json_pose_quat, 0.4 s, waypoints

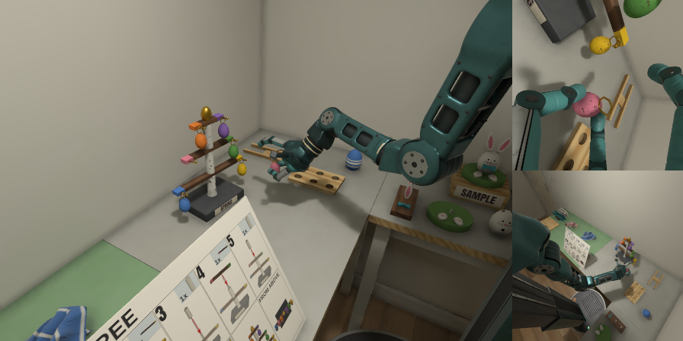R 545 -78 119, 80 -12 -59, 28 -80 53, 64, tips 0 -25 152, 62 36 153, -20 12 152. Base. Camera 52 612 617, 54 -66 -53, -77 -64 1
{"arm": {"position": [0.545, -0.078, 0.119], "rotation": [0.190, 0.856, 0.252, 0.409], "gripper": 0.064, "thumb": [0.000, -0.025, 0.152], "index": [0.062, 0.036, 0.153], "middle": [-0.020, 0.012, 0.152]}, "base": [0.000, 0.000, 0.000]}

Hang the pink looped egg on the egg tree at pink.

{"arm": {"position": [0.561, 0.069, 0.150], "rotation": [0.069, 0.780, 0.441, 0.439], "gripper": 0.049, "thumb": [0.000, -0.017, 0.149], "middle": [-0.011, 0.006, 0.148]}}
